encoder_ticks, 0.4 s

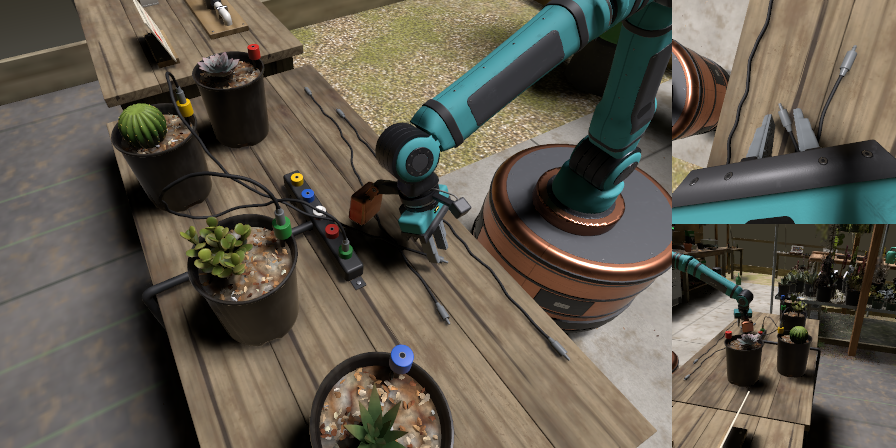R joints -4 18 96 23 78 56, 762 130 33, -21 36 -91, 86 50 0, 28. Camera 1134 459 685, -27 -57 -78, -90 44 -1
2005,2257,3145,2305,2932,2687,28

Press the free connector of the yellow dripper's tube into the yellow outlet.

2006,2265,3159,2306,2913,2678,28
